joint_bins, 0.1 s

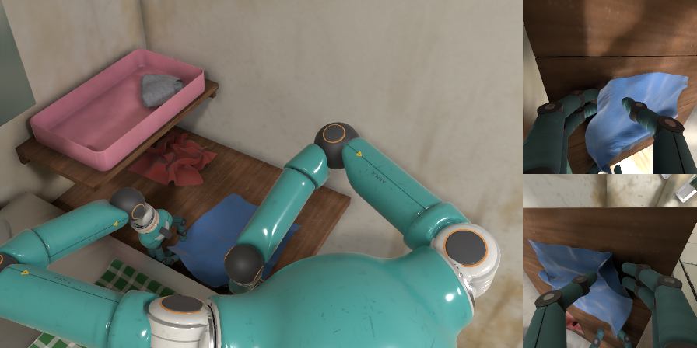R joints 116 12 -95 116 -109 91 173, 322 63 855, 43 -14 -89, -65 63 -42, 34, tips 0 -27 146, 12 25 147, -12 25 147. L joints 76 79 -69 116 -92 52 5, 470 199 855, 19 -37 -91, 61 -68 40, 32, tips 0 25 145, 12 -24 146, -12 -24 146. Torso joints 442. Base. Camera -356 243 1848, 70 -22 -68, -28 -96 2

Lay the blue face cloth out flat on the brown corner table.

126 127 128 128 127 129 128 66 128 128 128 128 128 128 128 128 128 127 128 127 128 128 127 128 66 128 128 128 128 128 128 128 128 128 129 128 128 128
